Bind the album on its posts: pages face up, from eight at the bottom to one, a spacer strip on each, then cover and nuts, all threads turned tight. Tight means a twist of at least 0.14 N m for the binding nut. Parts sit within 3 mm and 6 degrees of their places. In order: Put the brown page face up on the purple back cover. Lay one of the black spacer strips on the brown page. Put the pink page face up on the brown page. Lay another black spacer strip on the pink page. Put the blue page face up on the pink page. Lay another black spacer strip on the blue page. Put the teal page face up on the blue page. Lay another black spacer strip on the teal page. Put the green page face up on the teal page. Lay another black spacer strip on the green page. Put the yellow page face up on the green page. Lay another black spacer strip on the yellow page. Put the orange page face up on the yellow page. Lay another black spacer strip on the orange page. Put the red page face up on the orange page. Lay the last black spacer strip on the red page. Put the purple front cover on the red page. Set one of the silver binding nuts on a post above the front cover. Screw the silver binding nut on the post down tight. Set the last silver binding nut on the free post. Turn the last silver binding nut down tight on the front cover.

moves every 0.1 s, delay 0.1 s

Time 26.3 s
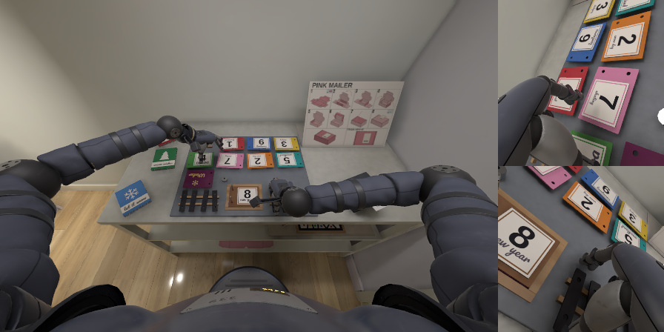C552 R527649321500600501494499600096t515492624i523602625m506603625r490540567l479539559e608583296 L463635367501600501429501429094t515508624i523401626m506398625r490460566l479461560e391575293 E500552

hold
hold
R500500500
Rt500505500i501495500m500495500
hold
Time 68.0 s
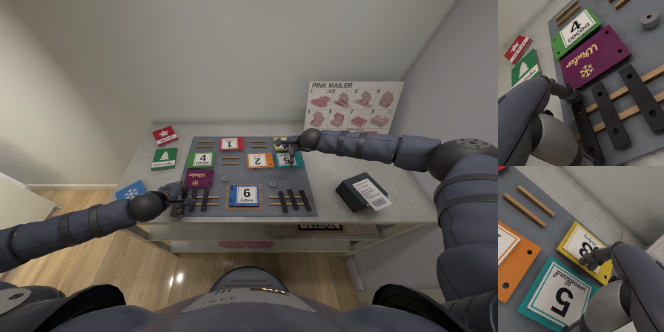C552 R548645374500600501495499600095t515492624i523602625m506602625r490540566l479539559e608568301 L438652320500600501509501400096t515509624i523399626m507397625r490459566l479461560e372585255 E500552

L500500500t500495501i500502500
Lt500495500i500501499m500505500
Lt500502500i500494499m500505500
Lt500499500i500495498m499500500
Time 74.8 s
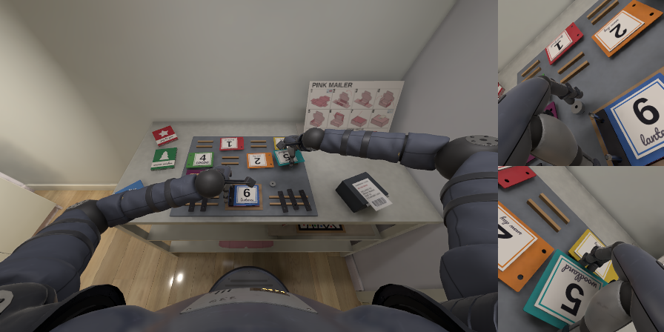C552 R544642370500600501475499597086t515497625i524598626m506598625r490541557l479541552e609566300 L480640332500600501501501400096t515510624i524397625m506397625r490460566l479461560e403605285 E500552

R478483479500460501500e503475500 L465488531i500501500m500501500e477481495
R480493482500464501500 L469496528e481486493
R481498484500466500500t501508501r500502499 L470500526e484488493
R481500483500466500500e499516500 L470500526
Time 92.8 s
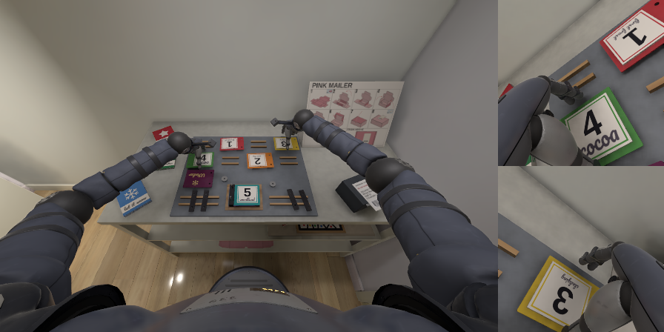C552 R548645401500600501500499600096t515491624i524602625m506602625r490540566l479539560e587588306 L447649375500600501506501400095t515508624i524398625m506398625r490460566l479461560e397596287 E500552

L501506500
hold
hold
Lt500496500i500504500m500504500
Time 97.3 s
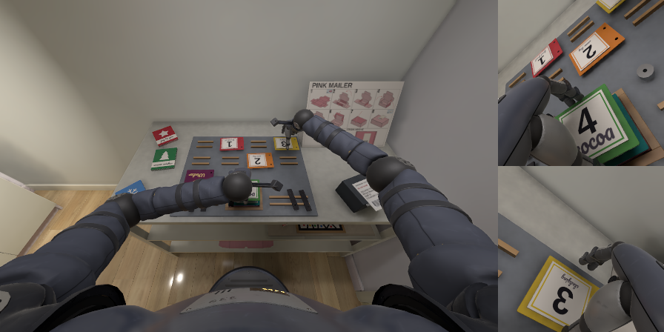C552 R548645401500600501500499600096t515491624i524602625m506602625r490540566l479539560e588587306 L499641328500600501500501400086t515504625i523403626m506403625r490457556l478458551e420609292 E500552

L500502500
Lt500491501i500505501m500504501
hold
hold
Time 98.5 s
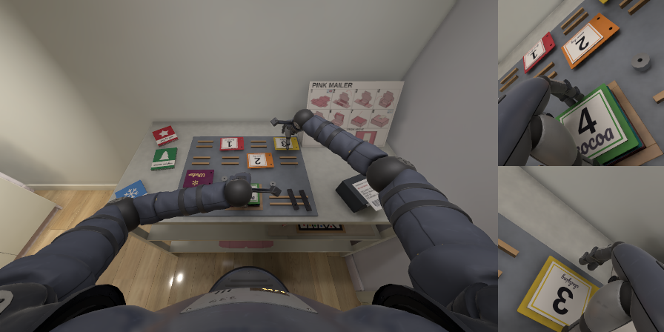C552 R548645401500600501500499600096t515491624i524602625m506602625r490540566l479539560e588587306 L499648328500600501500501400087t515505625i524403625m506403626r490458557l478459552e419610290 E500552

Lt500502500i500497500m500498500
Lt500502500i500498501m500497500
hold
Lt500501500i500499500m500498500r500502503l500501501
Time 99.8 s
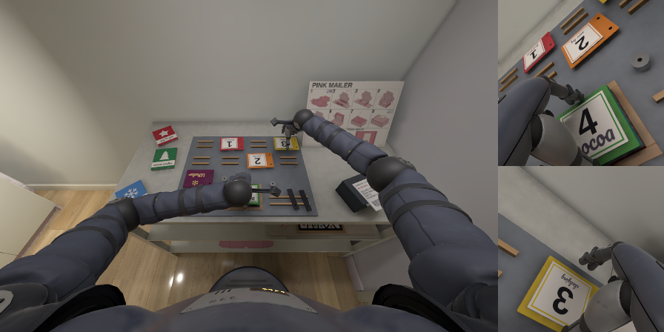C552 R548645401500600501500499600096t515491624i524602625m506602625r490540566l479539560e588587306 L499648328500600501500501400094t515508624i524401626m506398626r490460566l479461558e419610290 E500552

L488480502501500500500
L476474505502499500500e479485503
L463479507503500500500
L452488509503500500500t500496500i500499499m500503500
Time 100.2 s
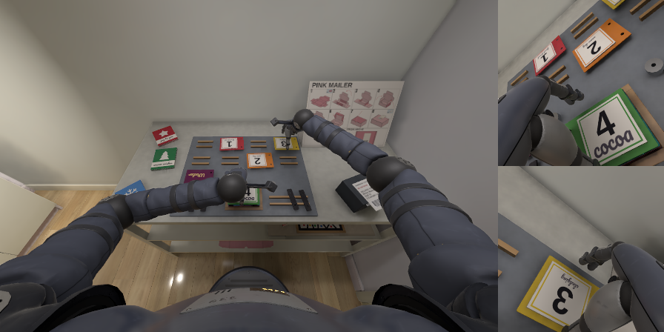C552 R548645401500600501500499600096t515491624i524602625m506602625r490540566l479539560e588587306 L494640329500600503501503400094t515508624i524401626m506398626r490460566l479461559e415607291 E500552

L447497509503500500500t500495500i500505499m500504500
L447504510504500500500i500505499m500504500
L451515509504500501500t500496500m500504500e459482470
L458522508503500500500m500504500
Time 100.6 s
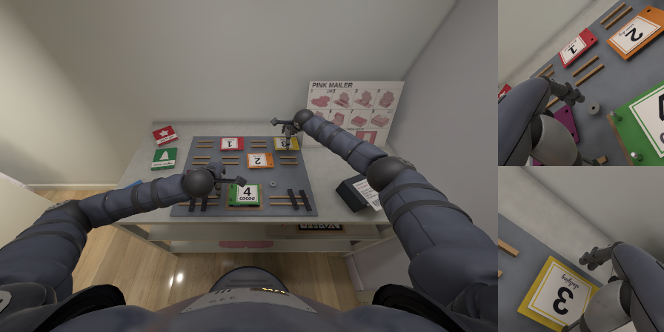C552 R548645401500600501500499600096t515491624i524602625m506602625r490540566l479539560e588587306 L473638333500600508500508400085t515503624i524406626m506401626r490460566l479461559e395600282 E500552

L471520506502500500500t500497500m500501500
L485515503t500492501i500503500m500503500r500500499l500500499
L495510501t500498500i500501500m500501500r500501500l501500500
L499507500t500502500i500499500m500502500l500500501
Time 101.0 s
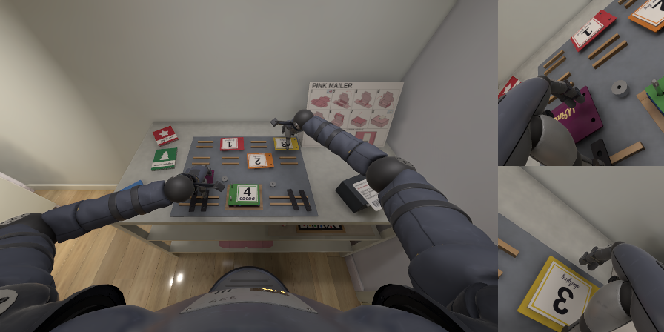C552 R548645401500600501500499600096t515491624i524602625m506602625r490540566l479539560e588587306 L460646336500599511500511401078t515499625i524407626m506404626r490460566l478461559e386596273 E500552

L500504500r500500501
L500502499t500506500i500495500m500496500
L500501497t500509499i500493500m500492499
L500501495t501509499i500493500m500492500
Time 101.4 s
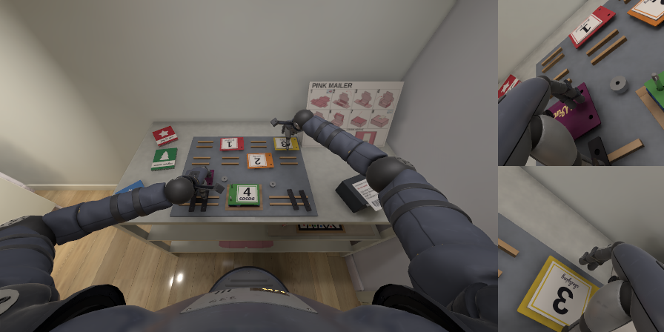C552 R548645401500600501500499600096t515491624i524602625m506602625r490540566l479539560e588587306 L459648336500599511500511401081t515501625i524405626m506405626r490460566l478461560e385597272 E500552

L500501494t501507499
L500499495t501504499
L500496496
L500492496
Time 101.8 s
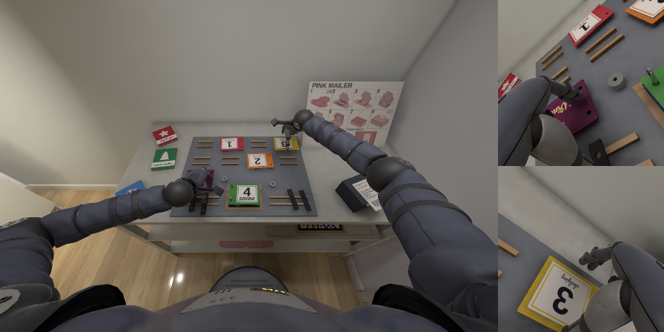C552 R548645401500600501500499600096t515491624i524602625m506602625r490540566l479539560e588587306 L459648334500599511500511401096t515510624i524398626m506397626r490460566l478461560e385597271 E500552

L500492488497500500500t500498501
L500493478495500500500
L500496472494500500500
L501498473494500500500e495497497
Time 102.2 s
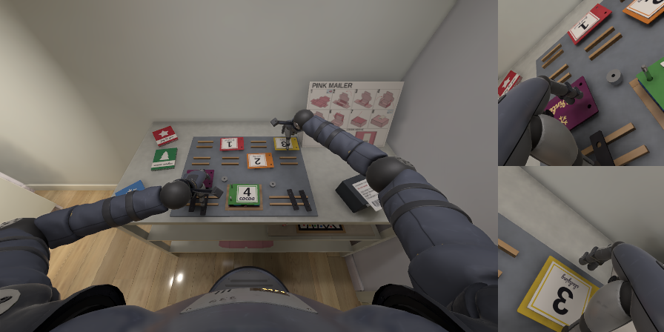C552 R548645401500600501500499600096t515491624i524602625m506602625r490540566l479539560e588587306 L459645328500600507500507400096t515510624i524398626m506397626r490460566l478461560e383596270 E500552

L500500482496500500500
L500500493
L500500499499500500500
hold
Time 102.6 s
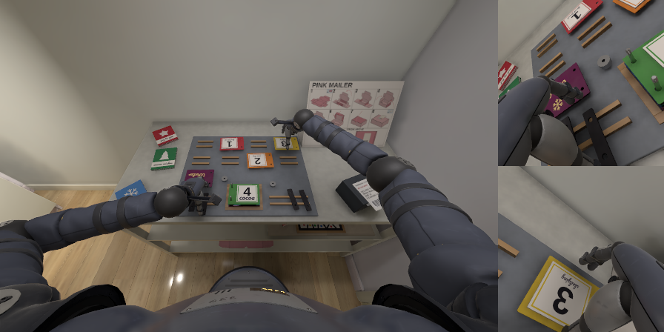C552 R548645401500600501500499600096t515491624i524602625m506602625r490540566l479539560e588587306 L459645320500600502500502400096t516509624i524398626m506397626r490460566l478461560e382594269 E500552

hold
L501502497
L501505495500499500500
L501509496
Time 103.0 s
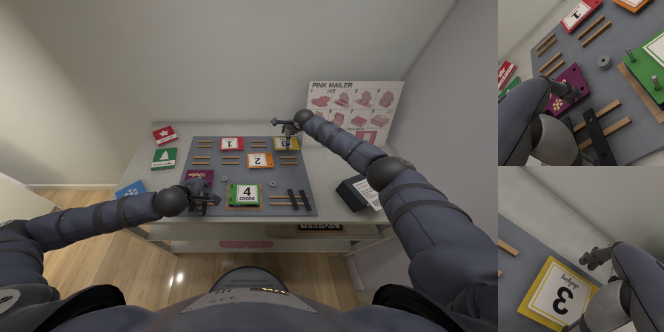C552 R548645401500600501500499600096t515491624i524602625m506602625r490540566l479539560e588587306 L459645320500600501500501400096t516509624i524398626m506397626r490460566l478461560e382595269 E500552

L500513498
L500513499
L500511499
L500506500
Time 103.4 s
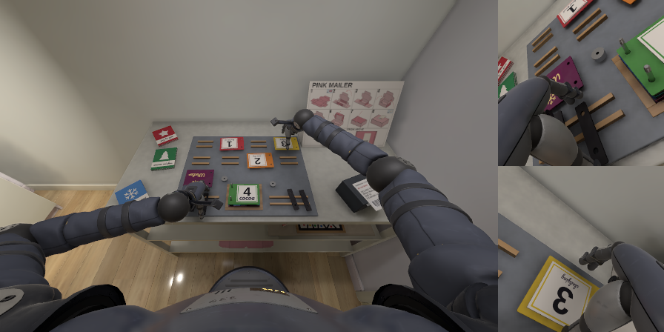C552 R548645401500600501500499600096t515491624i524602625m506602625r490540566l479539560e588587306 L460650319500600501501501400096t516509624i524398626m506397626r490460566l478461560e383597267 E500552

L500502500
hold
Lt499495500i500503500m500503500
Li500504500m500504500
Lt500495500i500504500m500504500
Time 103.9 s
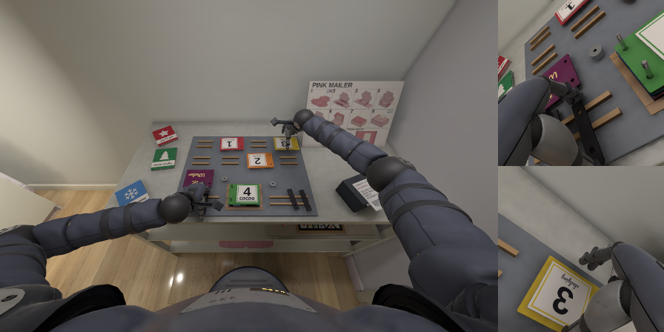C552 R548645401500600501500499600096t515491624i524602625m506602625r490540566l479539560e588587306 L460651319500600501501501400094t515507624i524399626m506398626r490460566l478461560e383597267 E500552

Lt500501500i500499500m500504500
Lm500504500
Lt500496501i500501500m500500499
Lt500490501i500504500m500501500r500500498l501500498
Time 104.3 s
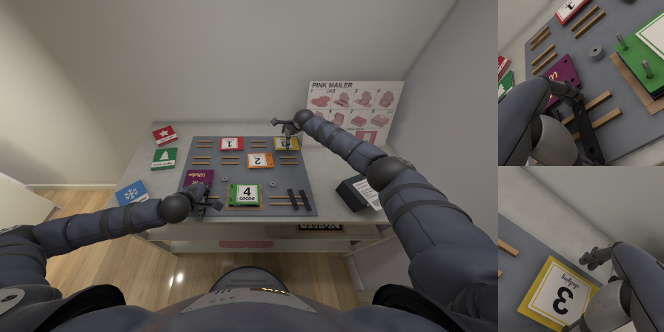C552 R548645401500600501500499600096t515491624i524602625m506602625r490540566l479539560e588587306 L460651319500600501501501400090t515506624i524400626m506402625r490460566l478461560e383597267 E500552

Lr500500497
Lt500493501r500500497l501500497
Lt500495501i500504501m500504501r500500497
Lr500500497l500500498
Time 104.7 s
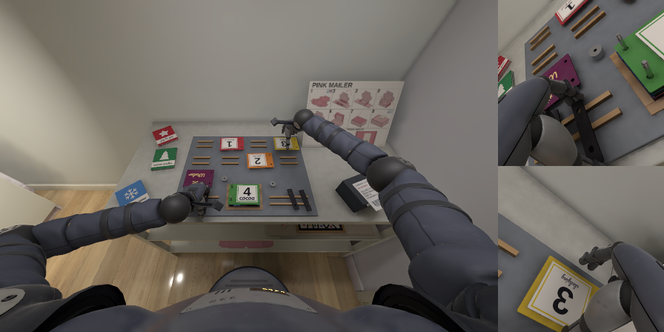C552 R548645401500600501500499600096t515491624i524602625m506602625r490540566l479539560e588587306 L460651319500600501501501400087t515502624i524401625m506401625r490460564l479461558e383597267 E500552

Lm500503500r500500497l500500498
hold
Lr500499498l500499498
L501496500
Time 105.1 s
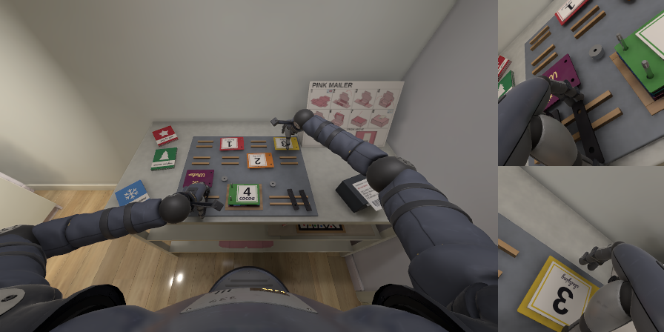C552 R548645401500600501500499600096t515491624i524602625m506602625r490540566l479539560e588587306 L460651319500600501501501400087t515503625i524402625m506402625r490460561l479461555e383597267 E500552

L503489501
L511478504
L522470508
L535469513e530507536
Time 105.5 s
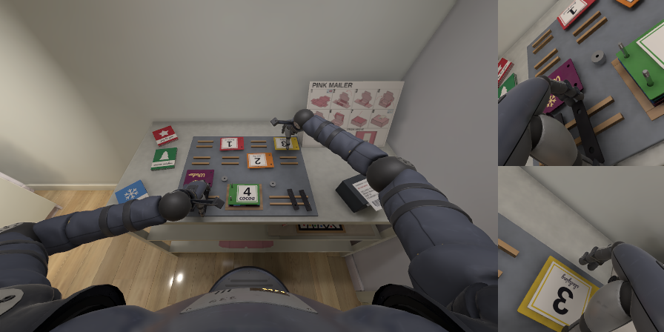C552 R548645401500600501500499600096t515491624i524602625m506602625r490540566l479539560e588587306 L462646319500600501501501400087t515503625i524402625m506402625r490459559l479460554e384597270 E500552

L543473516500501500500e539508541
L541483515e540509535
L534493512
L521499507
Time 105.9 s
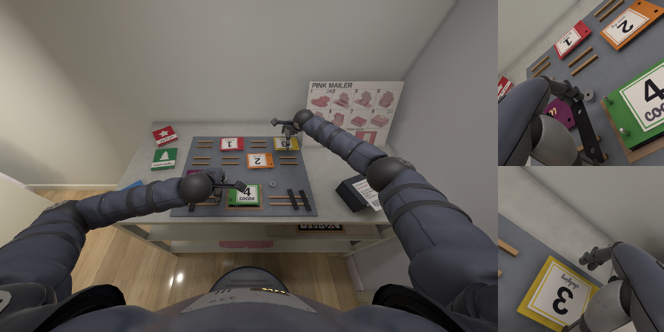C552 R548645401500600501500499600096t515491624i524602625m506602625r490540566l479539560e588587306 L478636325500600501500501400087t515503625i524402625m506402625r490459559l479460554e399601285 E500552

L509500503
L502500501
hold
L500500500
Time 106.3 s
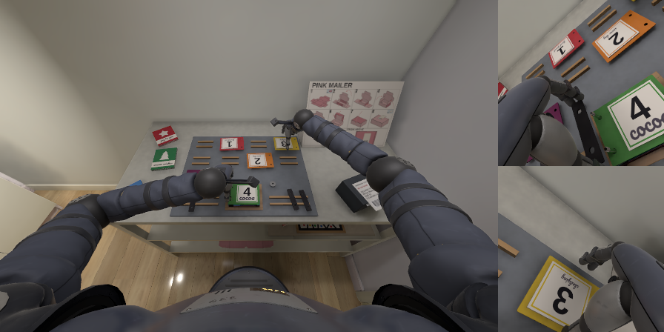C552 R548645401500600501500499600096t515491624i524602625m506602625r490540566l479539560e588587306 L484635328500600501500501400087t515503625i524402625m506402625r490459559l479460554e405603288 E500552

hold
hold
L502501500
L505502500
L505506500500499500500
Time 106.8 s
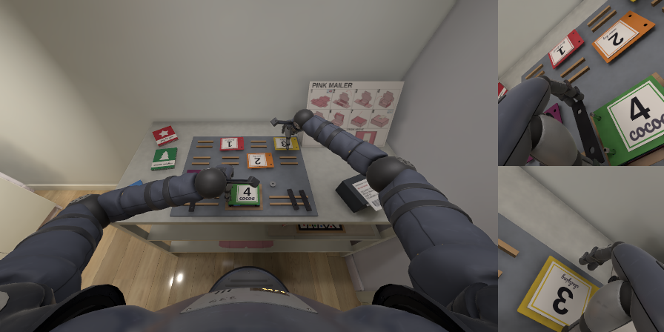C552 R548645401500600501500499600096t515491624i524602625m506602625r490540566l479539560e588587306 L484636328500600501500501400087t515503625i524402625m506402625r490459559l479460554e405603289 E500552

L504509499
L502511499
L501511500
L500510500
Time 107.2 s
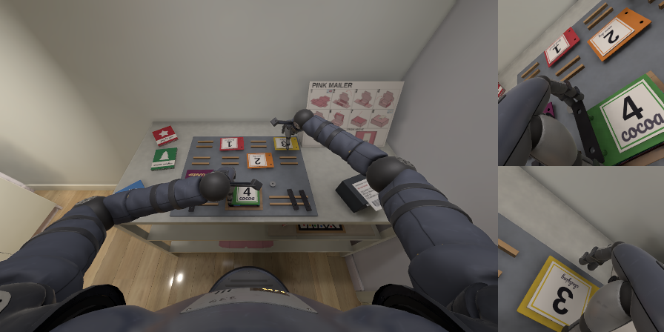C552 R548645401500600501500499600096t515491624i524602625m506602625r490540566l479539560e588587306 L486639328500600501501501400087t515503625i524402625m506402625r490459559l479460554e407605288 E500552

L500507500
hold
hold
hold
R500502500 L500503500t501492501i499504501m500504500r499499499l500500499
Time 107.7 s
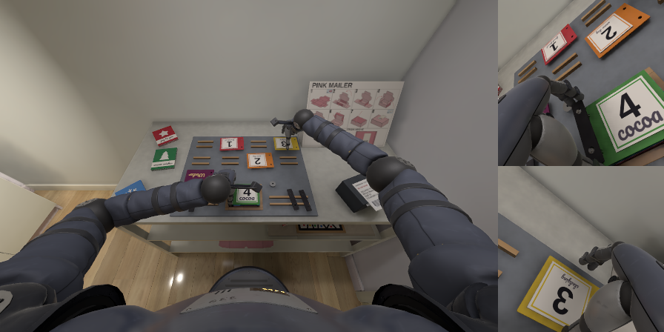C552 R548645401500600501500499600096t515491624i524602625m506602625r490540566l479539560e588587306 L486642328500600501501501400087t515503625i524402625m506402625r490459559l479460554e407606287 E500552

R500504500 L500507500t501491501i499505501r500499498l500499498
R499509500 L500512500
R499513500 L500513500r500499498l500499498
R500514500 L500509499
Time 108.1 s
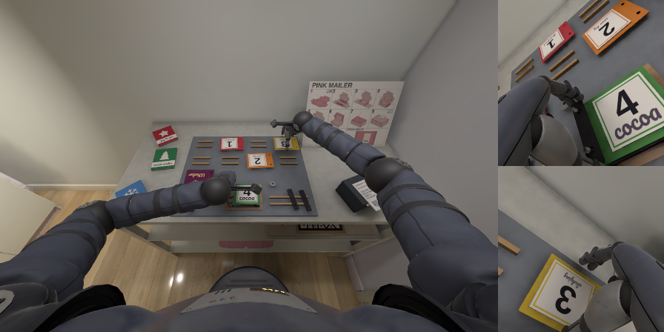C552 R548648401500600501500499600096t515491624i524602625m506602625r490540566l479539560e587588306 L486646328500600501501501400086t515503625i523402626m506402625r490458558l478459552e407607286 E500552

R500511500 L499504499t500494501i500504501m500503501
R501507500 L500501500t500498500i500501500m500501500l500500501
Lt500501500i500499500m500499500r500501501
R500500500 Lt500502500i500498500m500498500
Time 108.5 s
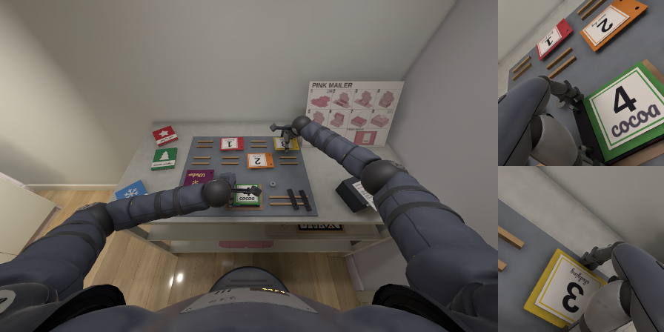C552 R548652401500600501500499600096t515491624i524602625m506602625r490540566l479539560e585590305 L486647328500600501501501400087t515504624i524402626m506401625r490458557l478458552e406608285 E500552

L500500500t500503500i500497500m500496500
Lm500497500
Lt500502500r500500502l500500501
Ll501502505
Rt500505500i500495500m500495500 Lt500501500r500501506
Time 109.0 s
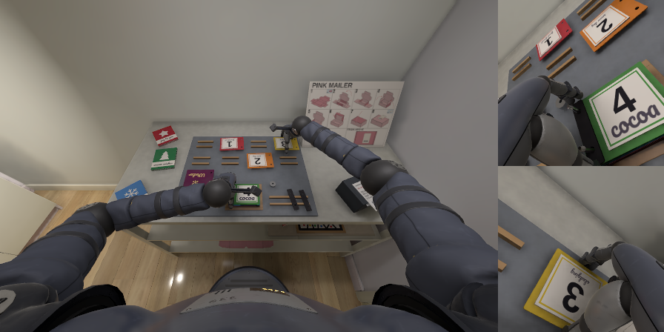C552 R548652401500600501500499600096t515491624i524602625m506602625r490540566l479539560e585590305 L486647328500600501501501400094t515507624i524398625m506398625r490459558l478458552e407608285 E500552

Rt500506500i500494500m500494500 Ll500501502
Rt500505500i500495500m500494500 Lr500500504l500500502
Rt500501500i500499500m500499500 Lr500500502
Rt500506502i500498501m500498501r500500499l500500499 Lr500500502
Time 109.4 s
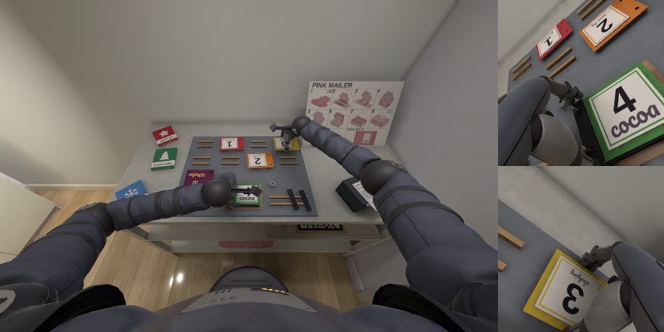C552 R548652401500600501500499600088t515495624i524597625m506598625r490540566l479539560e585590305 L486647328500600501501501400095t515508624i524398625m506398625r490460564l478460557e407608285 E500552

Rt500511502i500496501m500496500r500500497l500500497 Ll500500501
Rt500510502m500496500l501500497
Ri500495501m500495500r500500497
Rr500500497l501501497 Ll501500501
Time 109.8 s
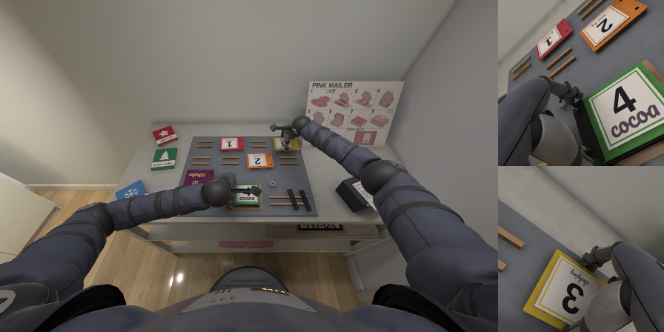C552 R548652401500600501500499600086t515496625i524597625m506598625r490540564l479539557e585590305 L486647328500600501501501400095t515508624i524398625m506398625r490460566l478460558e407608285 E500552

hold
Rr500500497l500500498 Ll501501501
Rr500500497l500500498 L500499500
R500495499500499500500 L499495500e499495504
R499489498500497500500r500501497l500501498 L497489500
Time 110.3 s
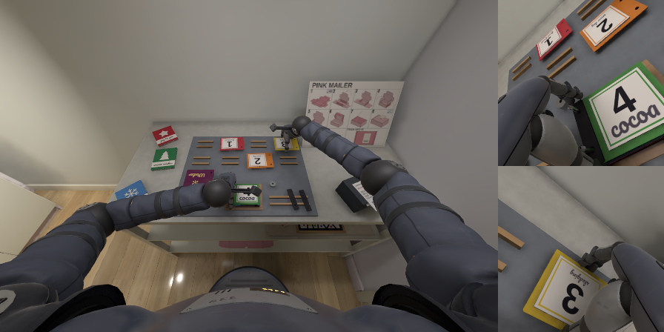C552 R548652401500600501500499600086t515496625i524597626m506597625r490540560l479539554e585590305 L486647328500600501501501400095t515508624i524398625m506398625r490460566l479461560e407608285 E500552

R495478492500490500500 L488484502
R489470483500480500500 L477481504502500500500
R482468473500468500500r500501499l500501499 L463486507503499500500
R477472466500459500500e526488492 L453494509504499500500
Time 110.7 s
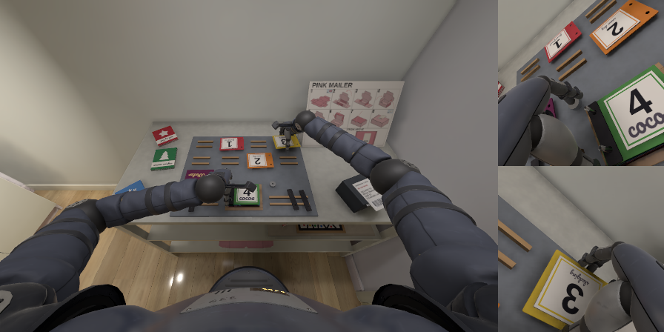C552 R546644397500600501484499599086t515496625i524597626m506597625r490541557l479540552e591587304 L480641329500600503501503400095t515508624i524398625m506398625r490460566l479461560e401603285 E500552

R475481463500454500500 L447500510504499500500
R475492462499453501500r500501499l500501499 L447503510504499500500e460474469
R474499461499453501500 L453509509503499500500e468476472
R474500462499452501500 L461515508503499500500
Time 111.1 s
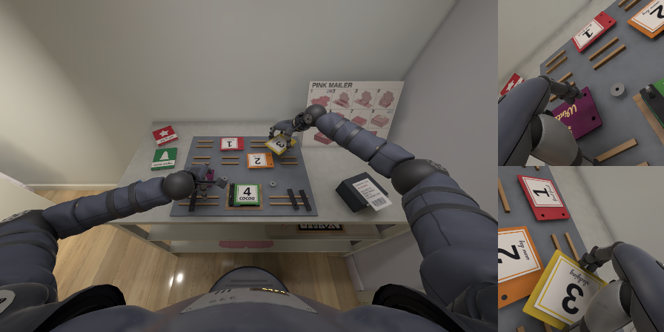C552 R536635382500600501428499570086t515496625i524597626m506597625r490541557l478542551e600584301 L459640333500600508503508400095t515508624i524398625m506398625r490460566l479461560e384594274 E500552

R474500462499452501500 L476517505
R474500462500452501500 L488514502
R474501461500453500500 L496510501
R474501461499453500500 L499506500
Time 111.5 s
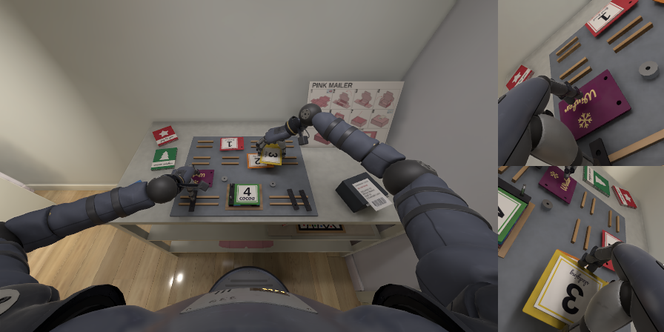C552 R525635366499600501400499507086t515496625i524597626m506597625r490542556l478542551e595586303 L448646335500599511504511401095t515508624i524398625m506398625r490460566l479461560e378590266 E500552

R473500461499452500500e469497514 L501502498
R473500462499452500500e467495514 L500500497
R473500461499453500500e465496513 L500500496
R474500461499453500500 L500499496
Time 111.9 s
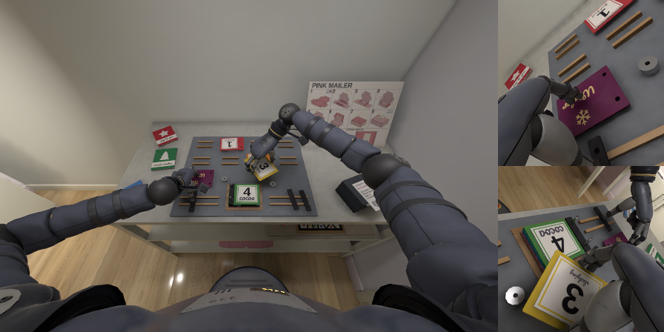C552 R514636349499600500419499441086t515496625i524597626m506597625r490542556l478542551e583586308 L447648335500599511504511401095t515508624i524398625m506398625r490460566l479461560e378590265 E500552

R475500462500453500500 L501496497
R475500463500455500500e463493509 L501493496
R479499470500464499500e470487508 L500491487498500500500
R486499479500474499500e478486507 L500493477495500500500
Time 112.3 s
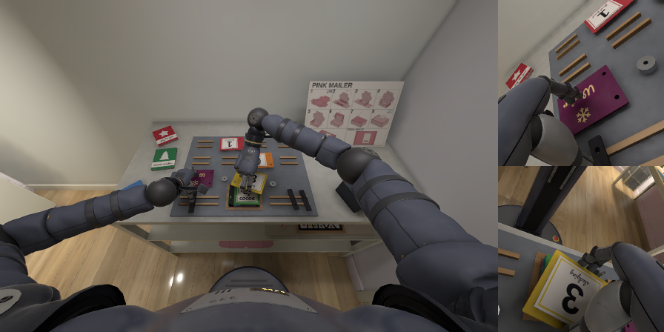C552 R503636333499600499475499403086t515496625i524597626m506597625r490542556l478542551e568584312 L448646333500599511504511401095t515508624i524398625m506398625r490460566l479461560e378590265 E500552

R493500488499485500500e488489504 L501496472493500500500
R498500495t501509501i499496500r499501500e495492503 L502499473493500500500
R500500499 L502500482
L501500492
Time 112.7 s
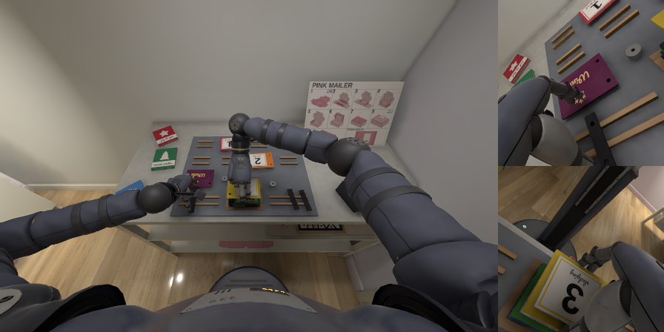C552 R499635327500600499500499400086t515496625i524597626m506597625r490542556l478542551e562579314 L448645322500600503504503400095t515508624i524398625m506398625r490460566l479461560e375587262 E500552

L500500498499500500500
hold
hold
hold
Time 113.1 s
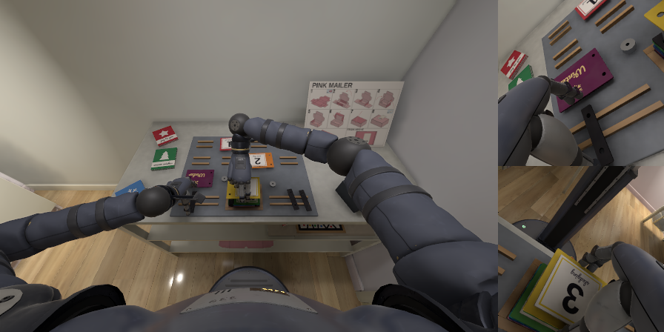C552 R499635327500600499500499400086t516496625i523597625m506597625r490543556l478542551e562579314 L448645320500600501504501400095t515508624i524398625m506398625r490460566l479461560e375587262 E500552

R501501501
R502502502
R501506501
R501509500
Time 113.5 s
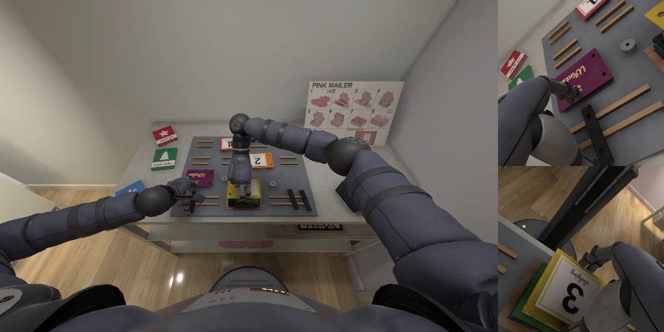C552 R500636328500600499500499400086t516496625i523597625m506597625r490543556l478542551e562579314 L448645320500600501504501400095t515508624i524398625m506398625r490460566l479461560e375587262 E500552

R500511500
R500510500
R500508500
R500504500
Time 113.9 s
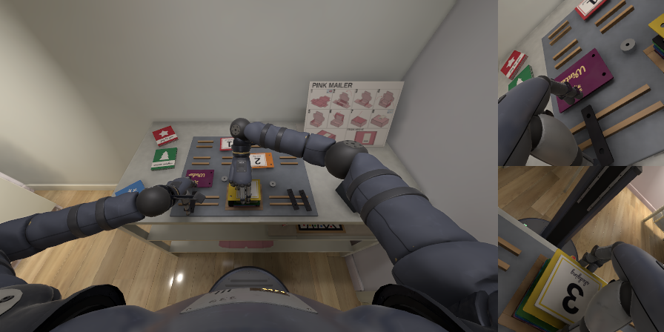C552 R500641327500600498500498400086t516496625i523597625m506597625r490543556l478542551e561581314 L448645320500600501504501400095t515508624i524398625m506398625r490460566l479461560e375587262 E500552

hold
Rt499508501i500495501
R500500500
hold
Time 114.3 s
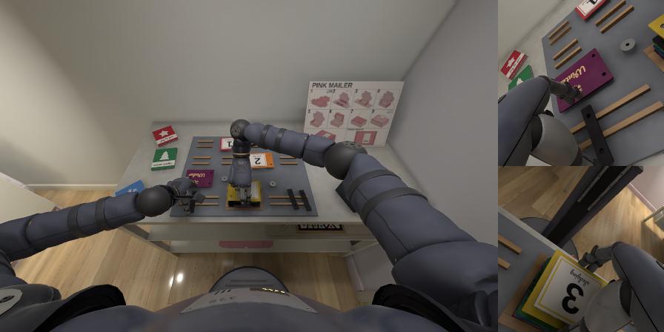C552 R500641328500600499500499400086t515496625i523597625m506597625r490543556l478542551e561582313 L448645320500600501504501400095t515508624i524398625m506398625r490460566l479461560e375587262 E500552

hold
R500503500 L500502501
R500507500t500507501i500496501m500497500 L500504501
R500512499l501499501 L500509501
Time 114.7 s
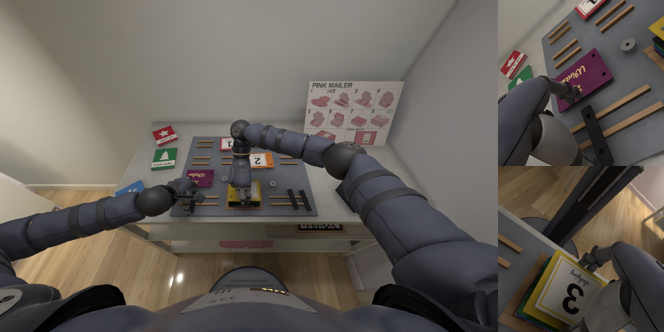C552 R500642328500600499500499400086t515496624i523597625m506597625r490543556l478542551e561582313 L448645321500600501504501400095t515508624i524398625m506398625r490460566l479461560e375587262 E500552

R500514499i500497501r500500501 L500513500
R500510500t500506501 L500513500
R500504500t500505501i500498500m500498500l500500501 L500511500
R500501500t500502500i500499500m500499500l500501500
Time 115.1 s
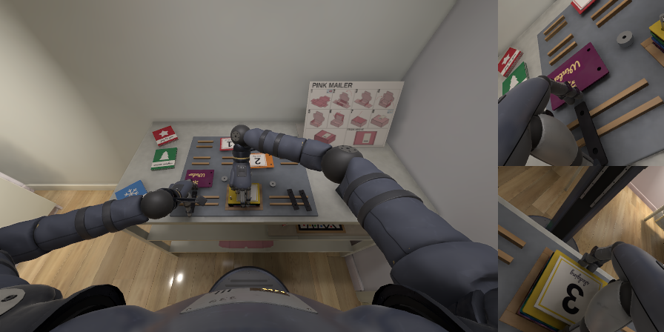C552 R500647328500600498500498400087t515496624i524597626m506597625r490543557l478541552e560585312 L448650321500600501504501400095t515508624i524398625m506398625r490460566l479461560e376589261 E500552

Rt500499500i500501500m500501500r500500499l500500499
Rt500498500i500502500m500502500 L500500500
Rt500497500i500503500m500504500
Ri500503500
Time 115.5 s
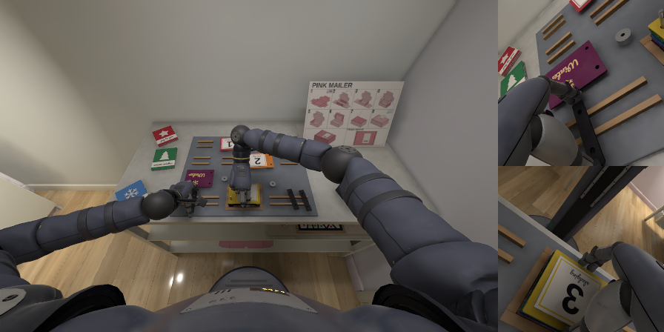C552 R500647328500600499500499400091t515494624i524599625m506599625r490542556l478541551e560585312 L448651321500600501504501400095t515508624i524398625m506398625r490460566l479461560e376590261 E500552

Rr500499503l501498502
Ri500501500l501498505
Rr500497505 Lt500496500i500504500m500504500
Rr500499506 Lt500495500i500505500m500505500
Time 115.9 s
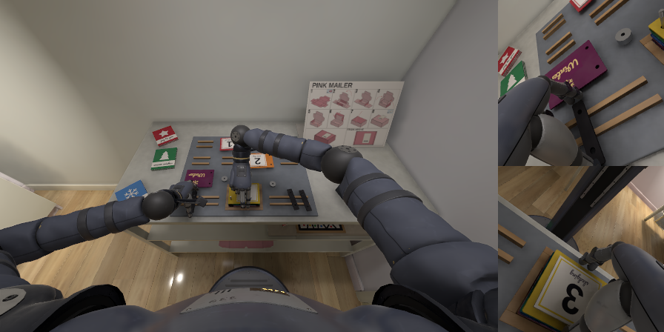C552 R500647328500600499500499400095t515492624i524602625m506602625r490541559l479539554e560585312 L448651321500600501504501400095t515508624i524398626m506398625r490460566l479461560e376590261 E500552

Rl500501503 Li500504500m500505500
Rr500501503l500500503 Lt500501500i500499500m500505500
Rr500500502l500500502 Lt500495501i500501500m500501500l500500499
Rr500500502l500500502 Lt500492501i500502500m500501500r500500497l500500498
